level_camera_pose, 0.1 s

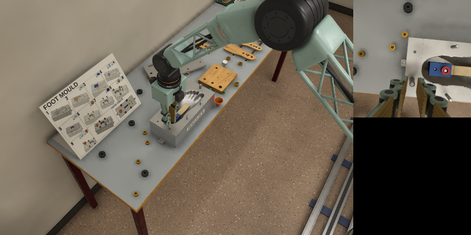R -24 1023 793, 0 100 0, 62 0 78, 21. Base. Camera 1187, 0 79 62, 100 -1 0
R494756448500600500562500578021 B500500500

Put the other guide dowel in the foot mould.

R494754448
